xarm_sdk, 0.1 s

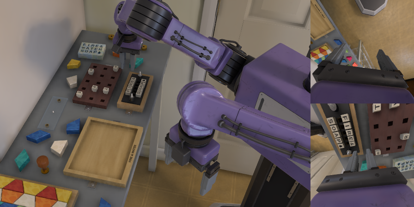R 130 -613 76, 0 0 -100, 58 -82 0, 25. L 419 -67 280, 0 0 -100, 0 100 0, 94. Camera 821 213 973, -50 -49 -71, -73 68 5
right.set_servo_cartesian([130.4, -613.0, 75.8, -179.8, 0.0, 35.4])
right.set_gripper_position(230)
left.set_servo_cartesian([418.8, -67.1, 279.6, -179.9, 0.0, -179.9])
left.set_gripper_position(850)

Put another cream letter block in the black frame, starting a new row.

right.set_servo_cartesian([141.4, -662.5, 66.6, -180.0, 0.1, 35.4])
left.set_servo_cartesian([418.7, -67.7, 279.4, -180.0, 0.0, -179.8])
